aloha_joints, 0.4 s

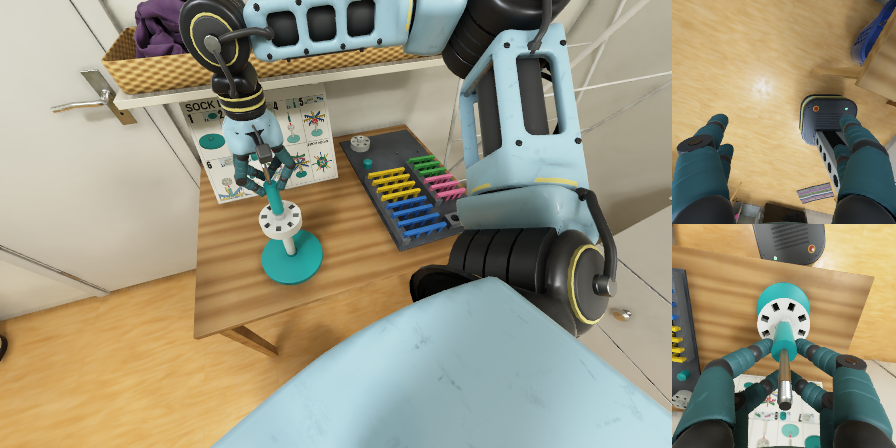R joints 129 38 -114 104 -60 85 160, 439 -137 275, -1 1 -100, 21 98 1, 18, tips 19 -17 130, 19 17 130, -19 5 127, -19 -6 127. L joints 22 103 -11 123 -74 93 -60, 354 379 236, 0 0 -100, 0 -100 0, 112, tips 19 66 131, 19 -66 131, -19 -66 131, -19 66 131. Torso joints 631. Base. Head -38 54. Camera 110 -44 572, 46 -36 -81, -62 -79 0
[0.387, 1.793, -0.185, 2.143, -1.283, 1.632, -1.051, 1.00, 0.019, 0.066, 0.131, 0.019, -0.066, 0.131, -0.019, -0.066, 0.131, -0.019, 0.066, 0.131, 2.256, 0.671, -1.992, 1.821, -1.047, 1.480, 2.793, 0.16, 0.019, -0.017, 0.130, 0.019, 0.017, 0.130, -0.019, 0.005, 0.127, -0.019, -0.006, 0.127, 0.631, 0.000, 0.000, 0.000, -0.663, 0.943]

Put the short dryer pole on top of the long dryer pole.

[0.386, 1.792, -0.185, 2.143, -1.283, 1.632, -1.051, 1.00, 0.019, 0.066, 0.131, 0.019, -0.066, 0.131, -0.019, -0.066, 0.131, -0.019, 0.066, 0.131, 2.219, 0.661, -1.949, 1.810, -1.063, 1.504, 2.537, 0.25, 0.019, -0.022, 0.130, 0.019, 0.023, 0.131, -0.019, 0.010, 0.127, -0.019, -0.011, 0.127, 0.631, 0.000, 0.000, 0.000, -0.662, 0.943]
